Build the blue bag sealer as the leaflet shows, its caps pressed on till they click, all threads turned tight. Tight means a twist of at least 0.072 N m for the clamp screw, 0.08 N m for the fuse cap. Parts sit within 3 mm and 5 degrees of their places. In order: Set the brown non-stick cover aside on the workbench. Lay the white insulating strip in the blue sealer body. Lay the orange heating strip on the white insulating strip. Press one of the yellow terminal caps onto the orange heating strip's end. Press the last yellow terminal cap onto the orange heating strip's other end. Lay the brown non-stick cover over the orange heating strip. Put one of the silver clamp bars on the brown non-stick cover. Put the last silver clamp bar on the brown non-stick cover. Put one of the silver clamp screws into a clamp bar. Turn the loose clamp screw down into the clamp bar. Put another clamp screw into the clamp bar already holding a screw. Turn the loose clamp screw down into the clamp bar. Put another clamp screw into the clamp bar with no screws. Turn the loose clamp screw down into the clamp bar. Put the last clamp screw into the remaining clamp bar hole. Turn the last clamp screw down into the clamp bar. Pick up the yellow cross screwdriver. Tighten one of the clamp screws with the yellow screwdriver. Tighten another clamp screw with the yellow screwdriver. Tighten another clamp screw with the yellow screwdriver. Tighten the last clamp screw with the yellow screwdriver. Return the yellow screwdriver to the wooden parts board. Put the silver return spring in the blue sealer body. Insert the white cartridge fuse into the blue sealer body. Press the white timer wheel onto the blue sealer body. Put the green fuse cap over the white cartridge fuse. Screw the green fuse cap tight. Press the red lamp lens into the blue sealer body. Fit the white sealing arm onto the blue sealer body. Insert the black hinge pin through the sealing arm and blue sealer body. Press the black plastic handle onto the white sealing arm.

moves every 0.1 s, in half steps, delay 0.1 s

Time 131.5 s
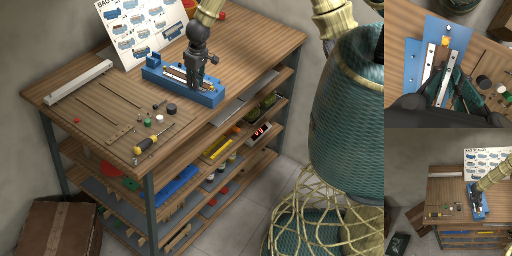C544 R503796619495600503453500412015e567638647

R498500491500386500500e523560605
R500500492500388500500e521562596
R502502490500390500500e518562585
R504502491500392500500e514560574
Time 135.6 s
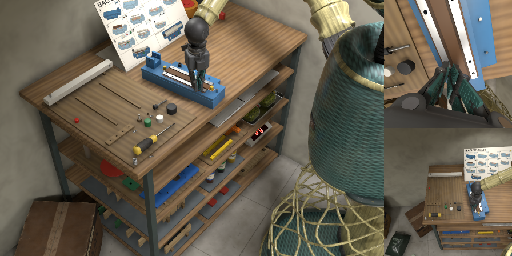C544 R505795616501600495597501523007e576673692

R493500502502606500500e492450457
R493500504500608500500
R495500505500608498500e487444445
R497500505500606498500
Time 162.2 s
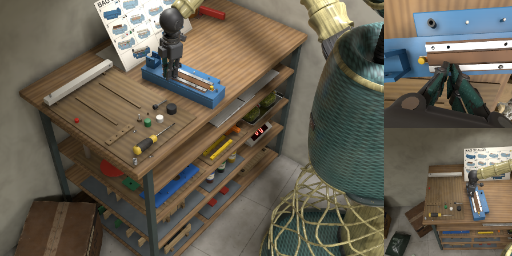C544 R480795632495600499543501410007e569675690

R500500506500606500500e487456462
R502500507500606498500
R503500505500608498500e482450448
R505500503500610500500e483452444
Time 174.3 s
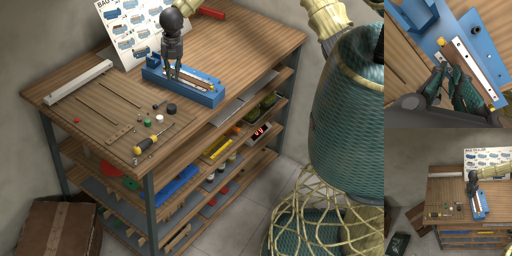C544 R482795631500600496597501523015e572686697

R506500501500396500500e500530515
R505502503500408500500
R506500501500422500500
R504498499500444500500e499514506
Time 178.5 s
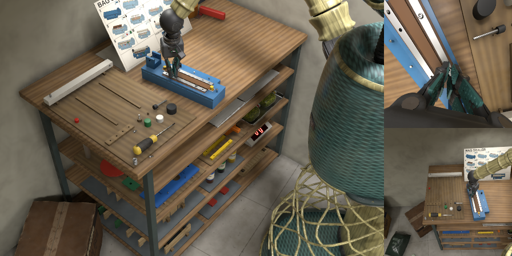C544 R482795635499600506401499487007e560649656

R507502496500610498500e474472417
R505500495500606498500
R506498493500594500500e480482431
R503496495502572500500
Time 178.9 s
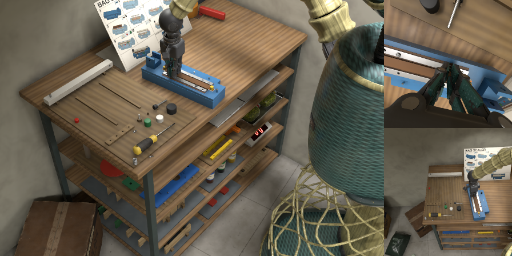C544 R483795634503600504422500562007e556642640

R503494497500548500500e485486445
R501494496500528500500
hold
hold
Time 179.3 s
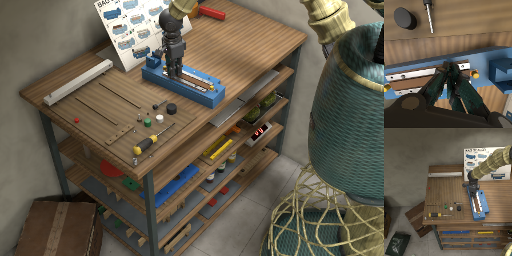C544 R484795634504600503452500588007e553640629

R500494498500500500510
R500494498500500500507
hold
R500500500
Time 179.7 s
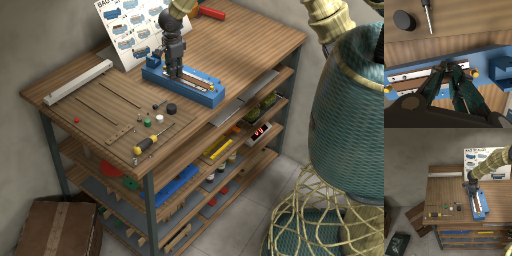C544 R484794633504600503453499588014e553639628

R500500502500498500500
R500500500500490500500
R500498500500476500500
R500498502500450500500
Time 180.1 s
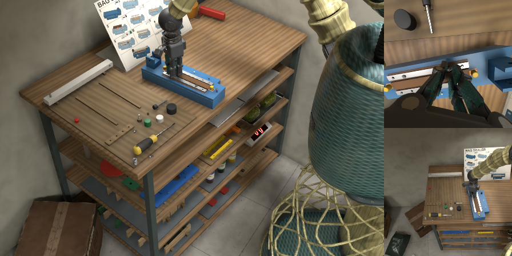C544 R484795634504600503451499587014e553639629

R497500503500424500500e515510547
R495502505500404500500e518516567
R493502504502390500500e523522578
R493500502502384500500
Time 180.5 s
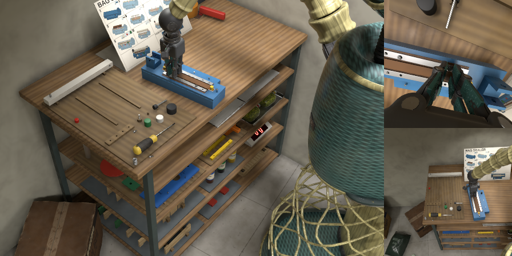C544 R483794635502600505409500542014e557643643

R492500500500384500500e525532587
R490498498500384500500e526538591
R492500498500384500500e525546589
R493502494500384500500e525550587
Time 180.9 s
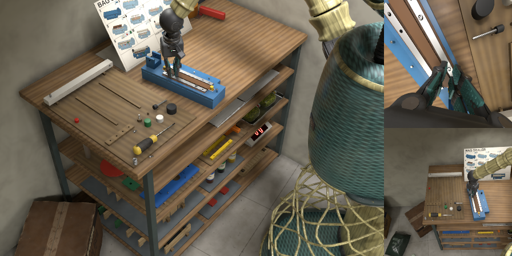C544 R481794635498600506405500467014e561648657

R494500492500384500500e524554583
R496500493500386500500e522556578
R498500491500388500500
R500502492500390500500e517556562
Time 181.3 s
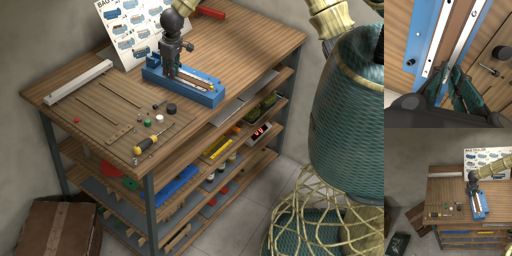C544 R480794634495600503463501407014e566660674

R501500490500394500500e516558558
R502500490500394500500e514554551
R504500493500394500500e511550544
R504500493500394500500e511548538
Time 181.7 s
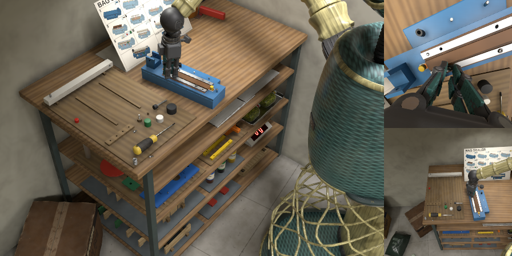C544 R480794632495600499550501413014e570674689

R506500493500394500500e510546534
R507500496500394500500e507542529
R507500496500394500500
R507500496500394500500e503536521
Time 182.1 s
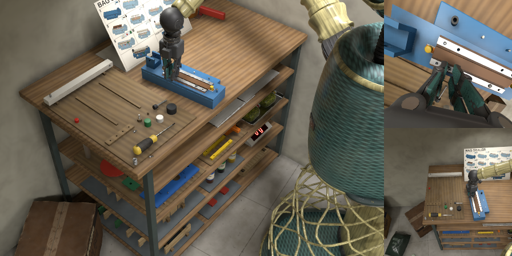C544 R481794631497600496594501465014e571681694

R509500498500394500500
R508500502500394500500
R507500504500394500500e500526515
R505500503500394500500e500528515
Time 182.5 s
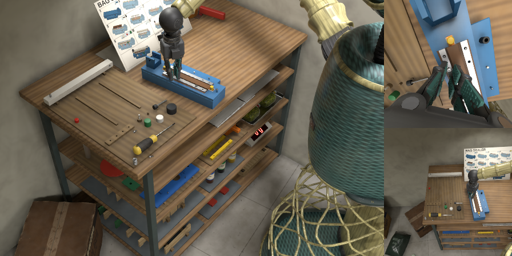C544 R483795631501600496591500542014e572687698

R507502504500394500500
R505500505500394500500
R503500505500396500500e500518508
R501500504500404500500
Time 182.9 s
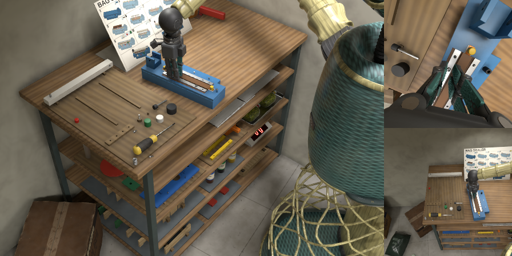C544 R484795633504600499534499594014e572692700

R501500504500422500500
R500498502502446500500
R500498500500468500500e503508505
hold
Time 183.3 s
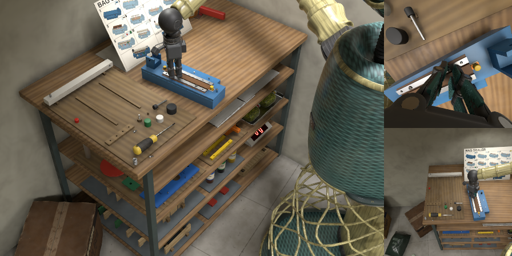C544 R484795634504600502477499597014e571694701

R500502500500498500500
hold
hold
hold
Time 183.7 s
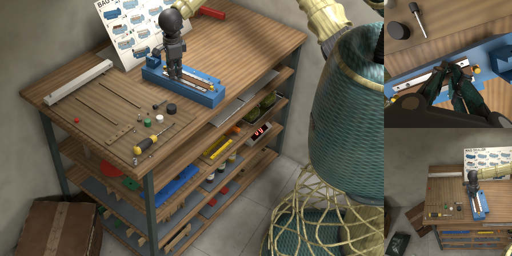C544 R484795634504600502472499596014e572695701

R502498500500500500485
hold
hold
hold
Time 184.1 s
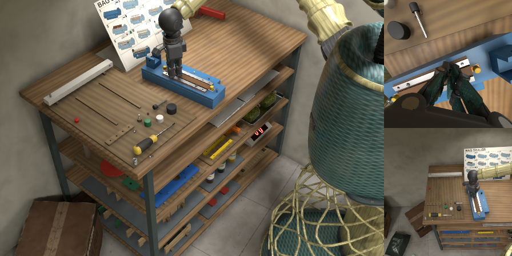C544 R484795634504600502472499596007e572695701

hold
R500498498500512500500
R501498496500526500500
R501498494500550500500
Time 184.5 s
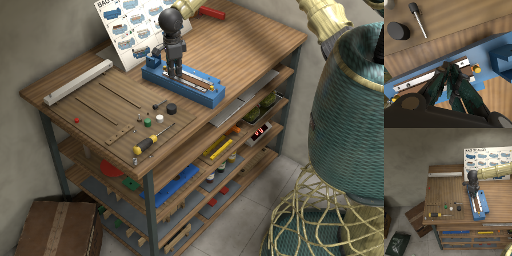C544 R484795634504600502478499597007e572695701

R500498494500574498500e497490495
R498498491500592498500
R498498491502600500500e500486494
R496498493502604500500e501486494
